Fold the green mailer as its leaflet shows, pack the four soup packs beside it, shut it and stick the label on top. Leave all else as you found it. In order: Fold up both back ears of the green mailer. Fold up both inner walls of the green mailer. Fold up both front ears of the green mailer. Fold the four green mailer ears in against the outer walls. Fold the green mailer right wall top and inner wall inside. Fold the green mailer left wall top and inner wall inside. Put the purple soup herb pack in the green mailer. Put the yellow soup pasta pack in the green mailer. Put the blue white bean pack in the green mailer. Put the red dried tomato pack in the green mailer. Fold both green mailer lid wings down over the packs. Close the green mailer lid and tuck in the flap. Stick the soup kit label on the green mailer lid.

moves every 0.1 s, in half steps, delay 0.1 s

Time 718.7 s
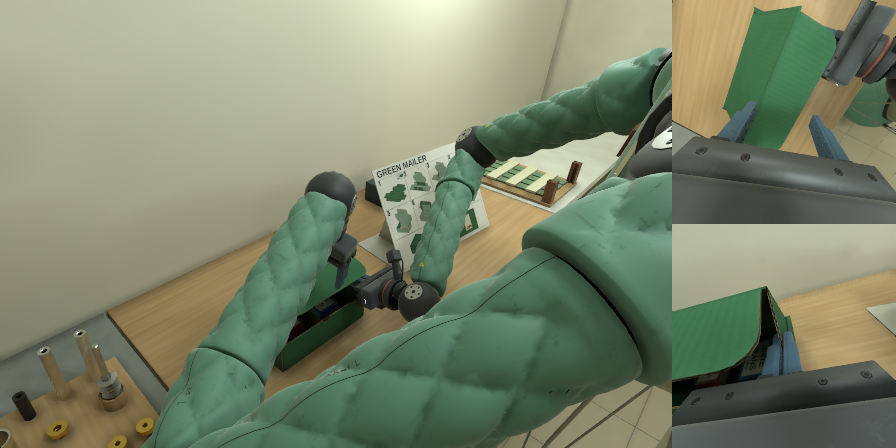C532 R511666460433522571573501569002e601609525 L496641431494598519578516439075e465603304

R502498500498500500512 L491538527478518503500
L499538508490506501500
L502516502
L502500498500500500500
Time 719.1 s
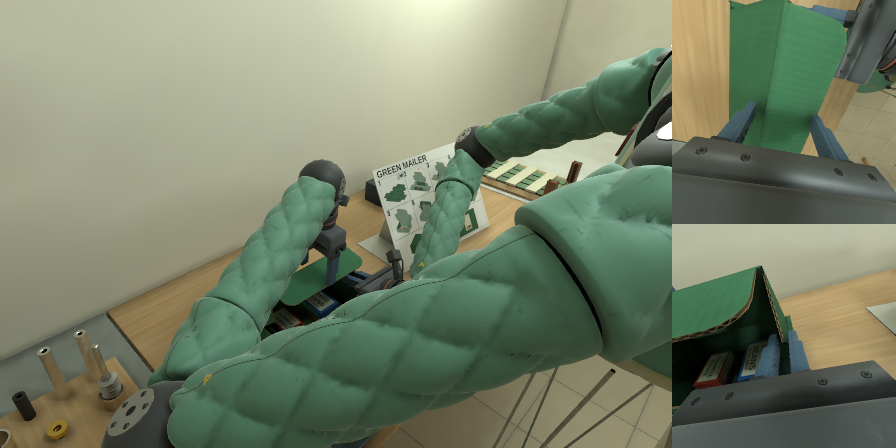C532 R511667460433523570572501569014e601609525 L494647436495600505569507428075e465603312

hold
R515494488e513518494
R533488468e538546483
R555478451e563570474 L502498502
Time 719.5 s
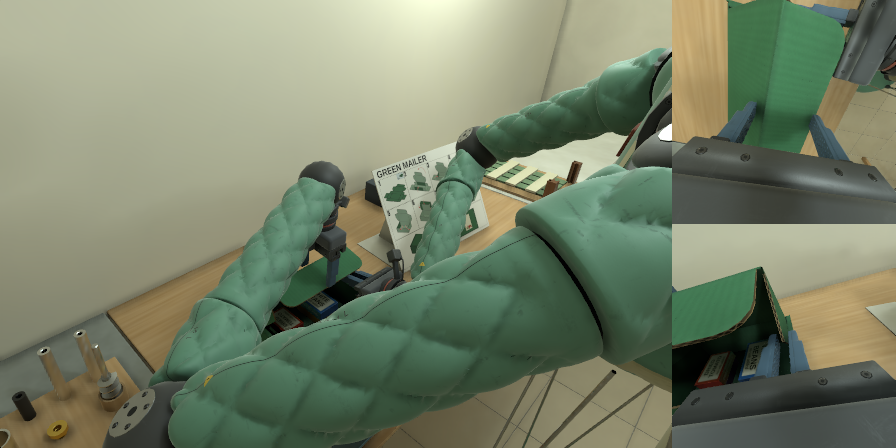C532 R513666458433523571573501569014e605614524 L494648436496600504569506428075e465603313

R574468443e587582466
R579458473e611566481
R575448521502500502500e633534505
R562450551e629510519
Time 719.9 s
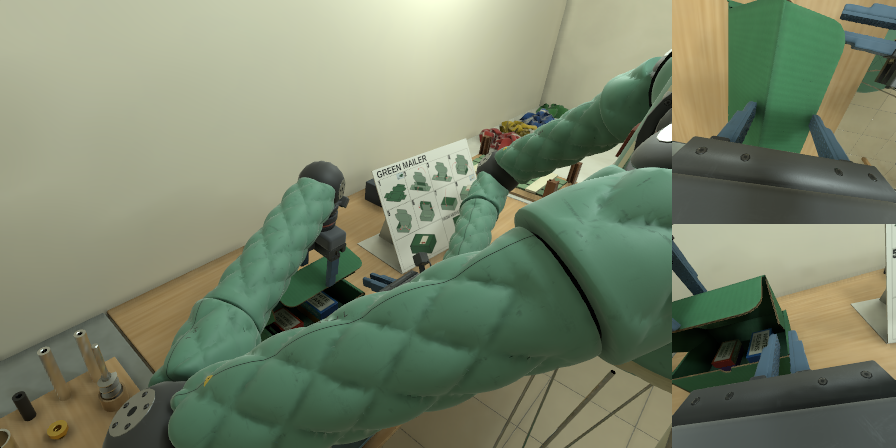C532 R527659451433524570573502569014e628627521 L494648436495600505569506428075e465603313

R546462551e603500516
R528476533e566498510
R512486513
hold
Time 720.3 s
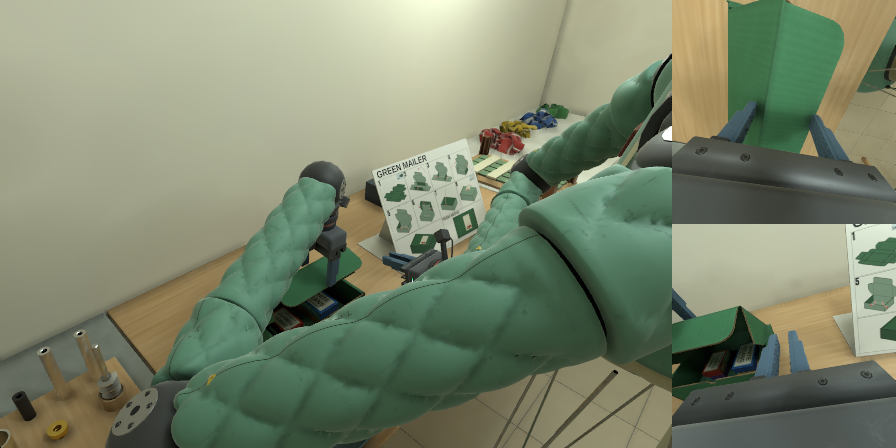C532 R536652460433523570573501569014e643627523 L495648436495600504569506428075e465603313

hold
hold
hold
R502498500
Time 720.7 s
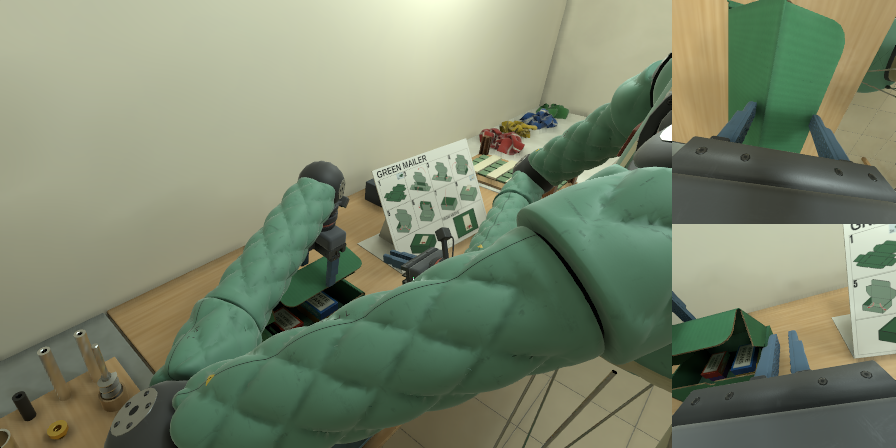C532 R536652460433523571573501569014e644627523 L494648436495600505569506428075e465603313

L504498498
hold
L502498498
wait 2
R515488526506496499516 L493510505
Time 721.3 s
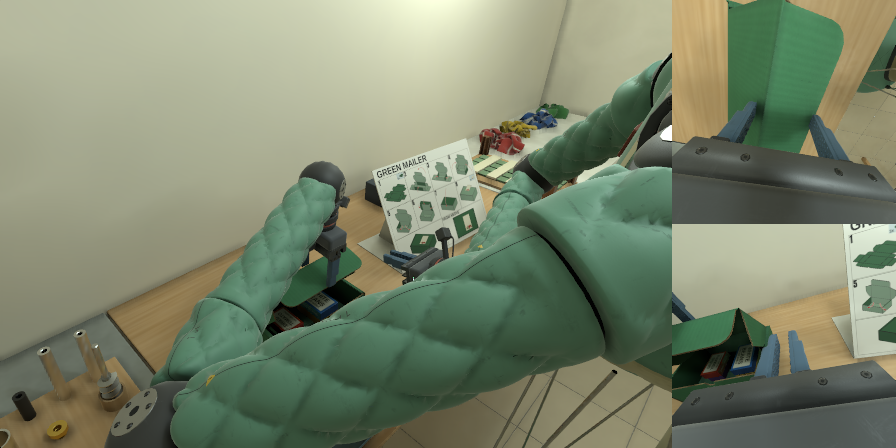C532 R536652460433523571573501569014e644627523 L495648436495600505569506428075e465603313

R533476557514492496500e550444549 L485524510
R548468587520490496500e574412568 L485530514
R556462604524488495500e595392571 L488532516500500502493
R561458612526486495500e608380566 L486530518
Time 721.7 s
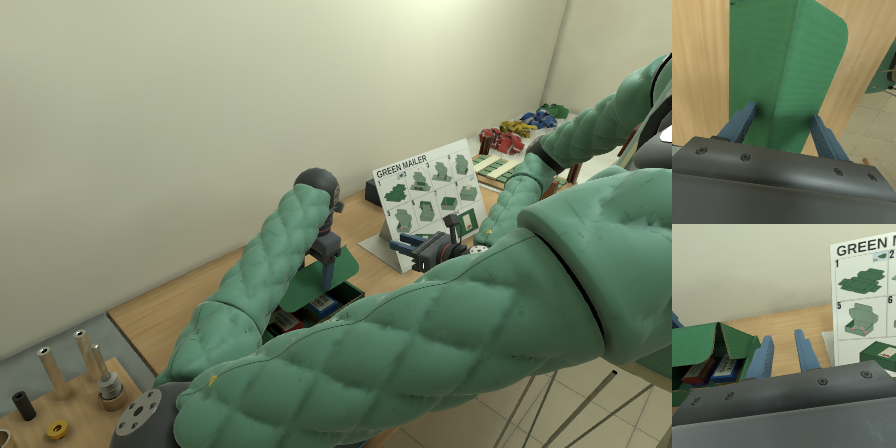C532 R543647474429517569568492573030e653617532 L492653438496600504569506428075e465605313

R559458610525484493500e611378554 L488526516502500502486
R559458612527484493500e616374541 L491524509507500505500
R559458608526486495500e614376527 L496522498511500511497
R561458608526486495500e616378513 L501526492518500518500
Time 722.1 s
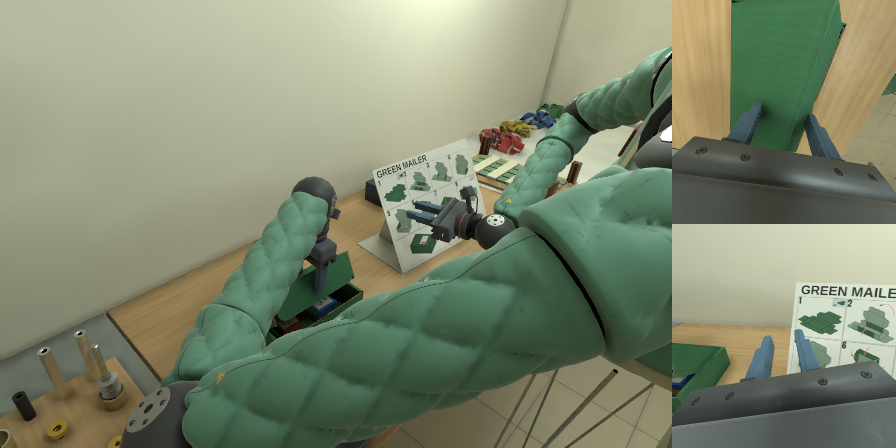C532 R555639498422508562559475577030e678591544 L489658441493599507569510428058e466606314

R559456608525486493500e609380501 L507530487523500522500
R559458608527486493500 L511530487525500523497
R559458608526486495500 L509530487523500522500
R556462602524486495500 L509528489518500518500
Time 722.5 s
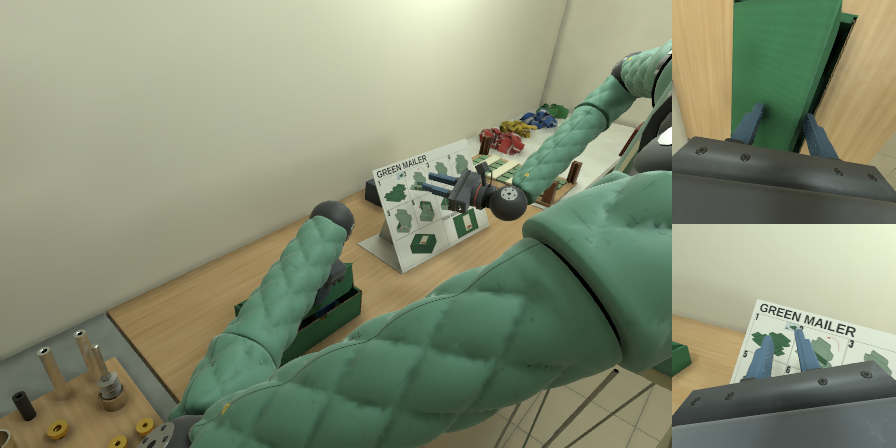C532 R569629524416499553548456576030e708559543 L491665439476594525565535432056e470611304

R535476562516492496500 L503518494
hold
R498498498
hold
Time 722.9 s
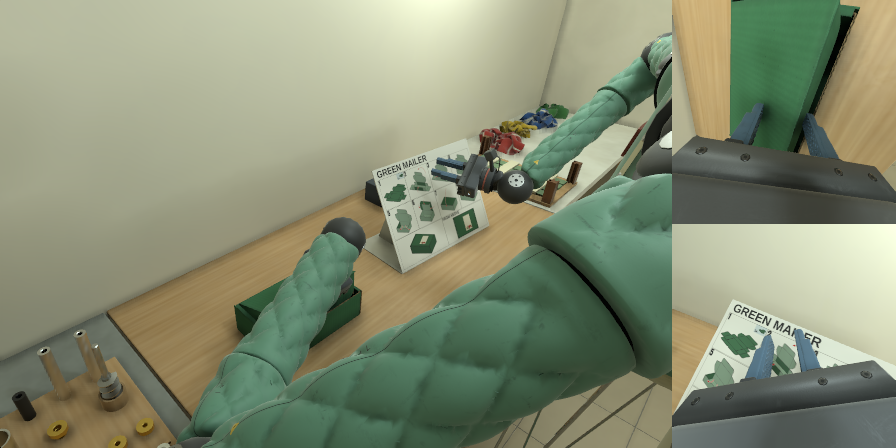C532 R573627533414497550545450574030e715552541 L491667439472592528564540434056e472612302

hold
L502498498502500500500
hold
hold
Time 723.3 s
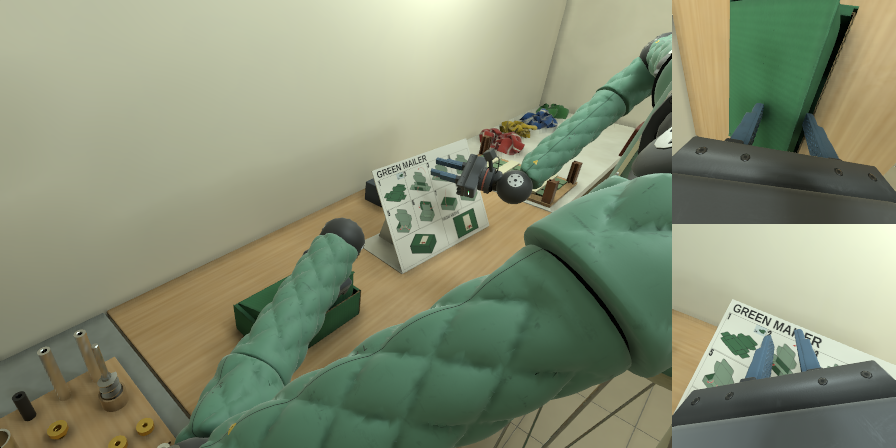C532 R573627533414497550545450574030e715552541 L491667439472591529563541434056e472612302

hold
R536472564516490496500 L503510494502500502500
R569448627531482492500 L507520491502500500504
R583444639535482490500 L511514487486500487500
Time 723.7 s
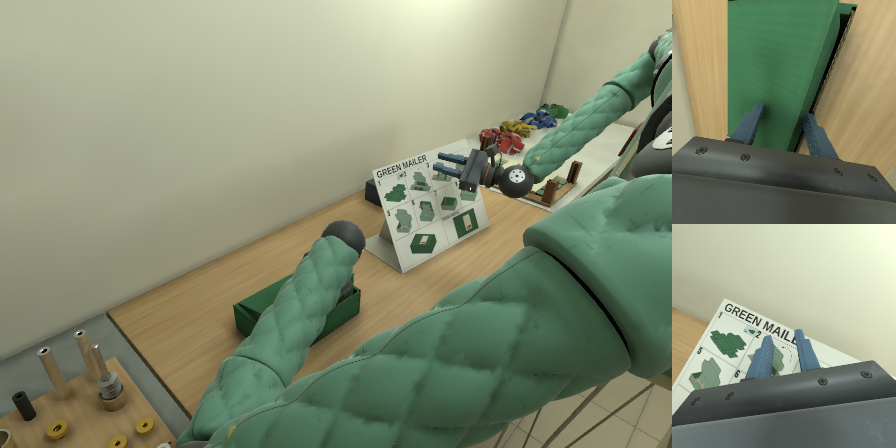C532 R580622547410494544539441571030e724542536 L492669439471591530563541435057e472613301

R570454615529484493500 L513504486471500473511
R561456612527486493500 L509500487464500466500
R557460608525486493500 L507500489466500466506
R557458608526486495500e524480481 L505504491470500469500
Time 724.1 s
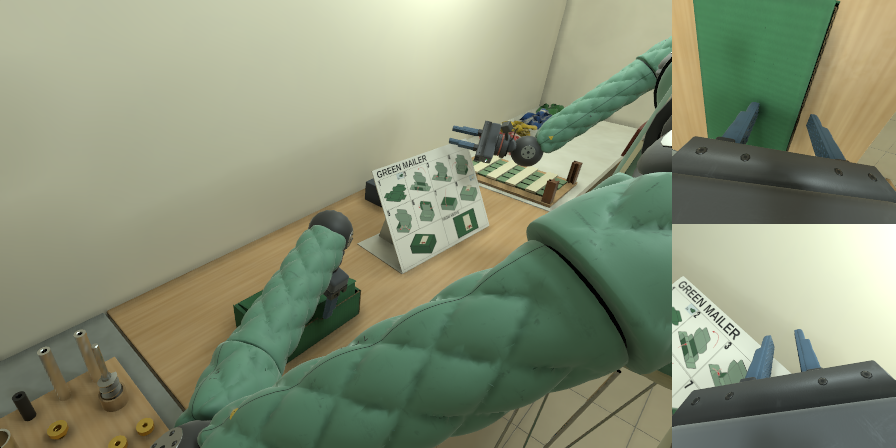C532 R592614569406491533529427562030e732532530 L494670436489599511569515429074e470612306

R558460604526486495500 L503506494475500475500
R559462608528486495500 L503510494478500480500
R555476608525486493500 L503512494484500486500
R530510605521488493500 L502512496491500491500
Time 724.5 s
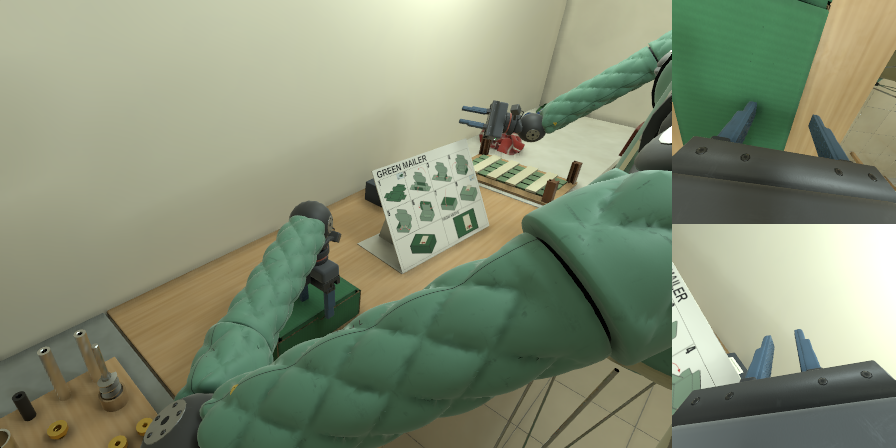C532 R605607595402490519518414548030e736528527 L494672436507599493569490428074e470612315

R504544600520490496500 L500512496493500495500
R471578578514494498500 L500510496
R447598550 L500500496498500498460
R435610532502500500500 L500472498500496500460
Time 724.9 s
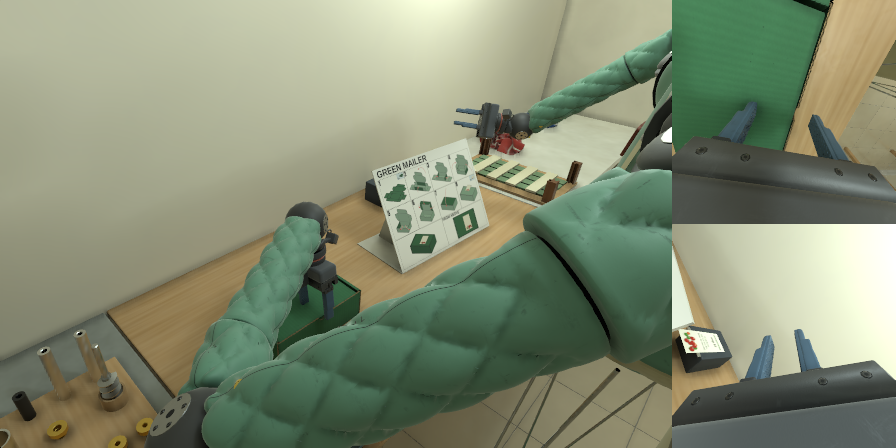C532 R602622613401490513514409540030e722542537 L494673436510599490569486429074e470612316

R432610518502500498500 L498444502500488500460
R422606501505492491500 L491434513500468504475
R415596482508484483500e407574533 L486446522501448506500
R416572455515472470500 L485460528501440506500
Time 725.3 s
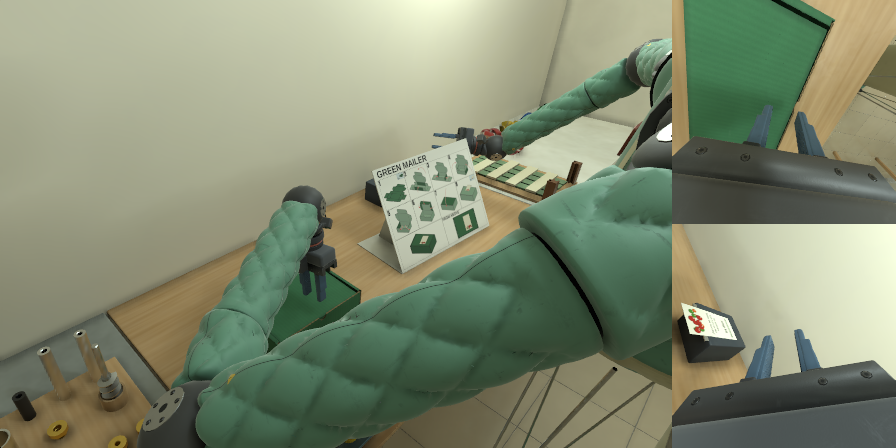C532 R588642616400494508508408538030e710556543 L493663438509599492580488441030e468610317

R422542437518464462500 L481468528501436506500
R449518444516470466500 L481472528501436506500e506510534
R471502461511480477500 L481474528501436506500
R492498481 L481472528501436506500
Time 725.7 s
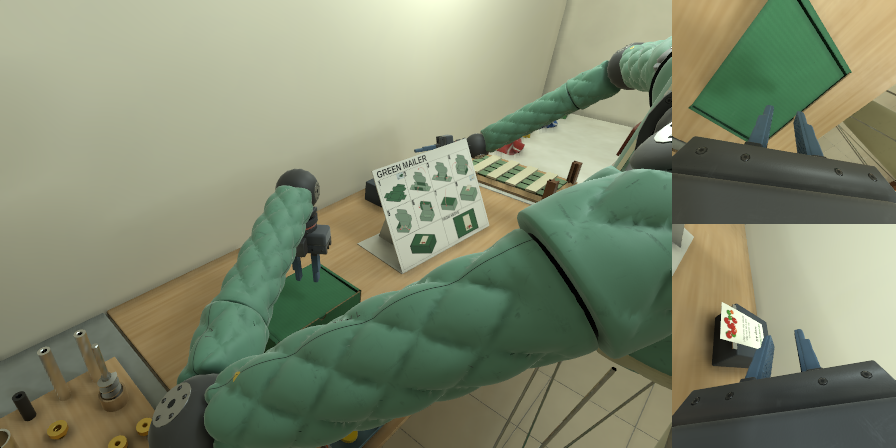C532 R574651604403519486478406525030e700558546 L488656446508600496599492489030e470613322

L481472528501438506500
L481474530501438506500
L481474528501438508500
R500494496 L479474527501436508500
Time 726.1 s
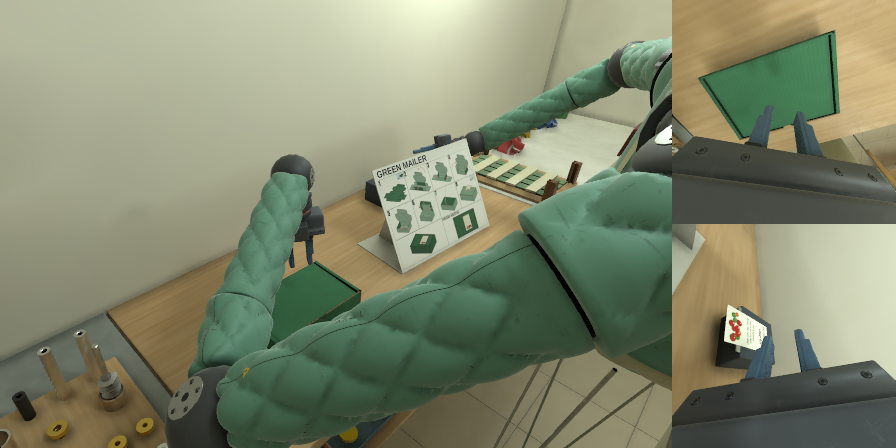C532 R573652604403520485477406525030e700558547 L484651452504600499594496535030e472616327

L481474526501438506500e501494542
L484478520500450504500e486474536
L488482516500464504500e487476530
L495490507500480502500
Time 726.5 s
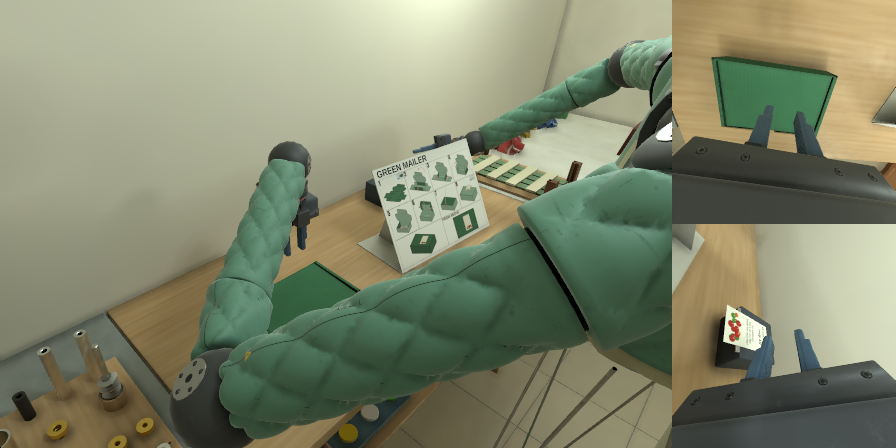C532 R573651604403520485477406525030e700558547 L480647457500600500574500567030e471613332

L500494500
hold
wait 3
R500496496 L500498496
R499494494
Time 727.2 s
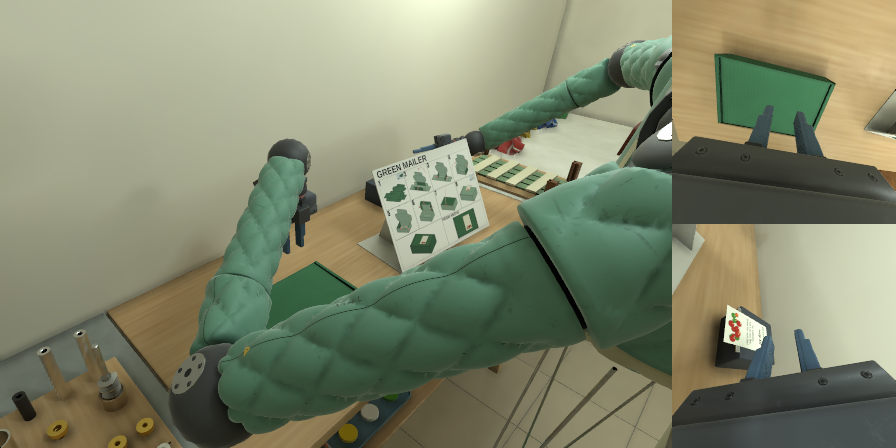C532 R573651604403520485477406525030e700558547 L480646458500600500572500569030e471613333

L500498496
hold
hold
hold
R509516489
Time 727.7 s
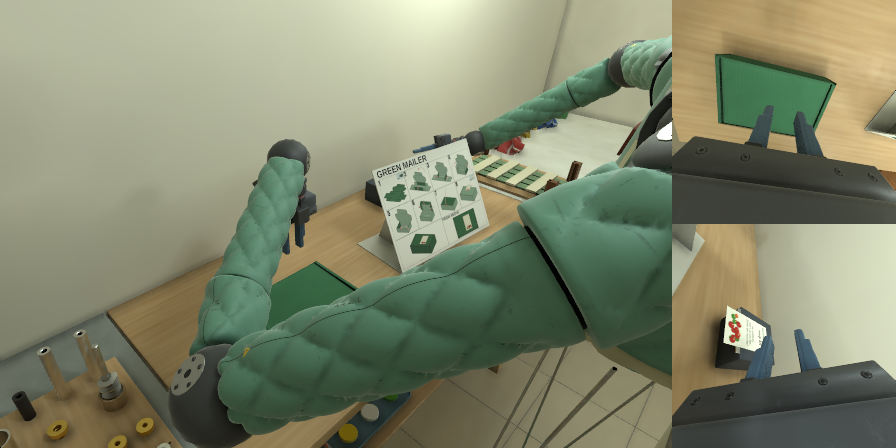C532 R573651603403520485477406525030e700558546 L480647458500600500572500569030e471613332

R518536482
R524550477502500498500
R522552477
R516556478
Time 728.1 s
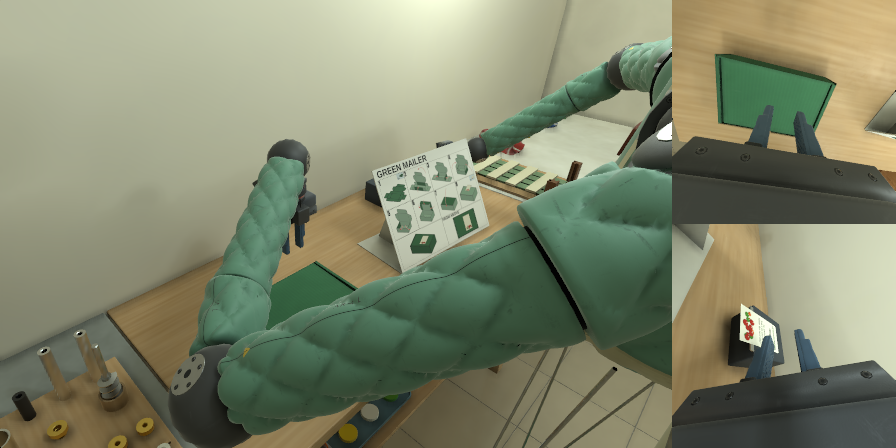C532 R576658601403521485476406524030e700560546 L480647458500600500572500569030e471613332

R502556480
R480550482
R462538484
R460522489
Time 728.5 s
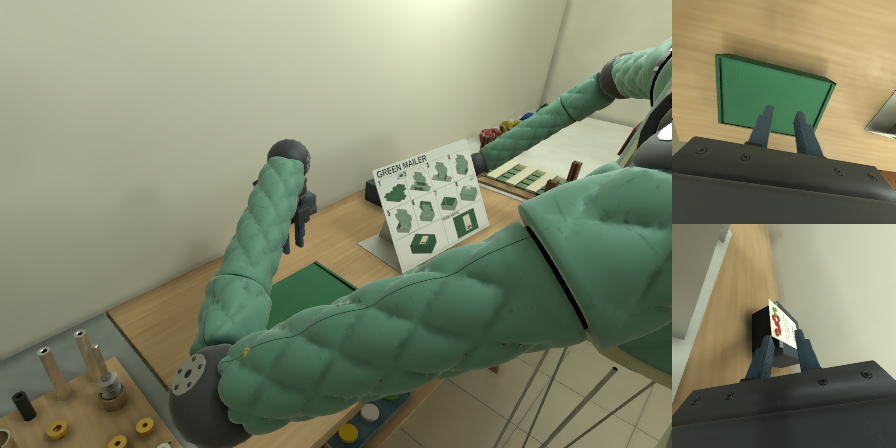C532 R575672597403521485476406524030e694568547 L480647458500600500572500569030e471613332

R471508493500500500500
R487500495
R498496496
hold
